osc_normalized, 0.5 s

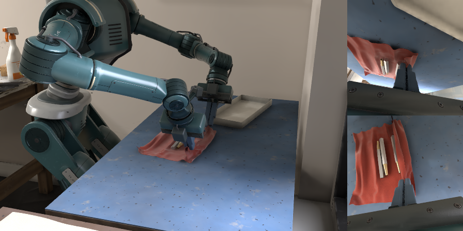R 397 -301 41, 12 56 -82, 98 -21 0, 2. L 437 -108 41, -11 -58 -81, 98 -19 0, 2. Base. Camera 502 -1342 475, -13 94 -32, 99 15 1

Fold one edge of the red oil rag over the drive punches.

[-0.066, 0.014, -0.072, 0.000, 0.000, 0.000, 1.00, -0.084, 0.016, -0.075, 0.000, 0.000, 0.000, 0.99, 0.000, 0.000, 0.000]
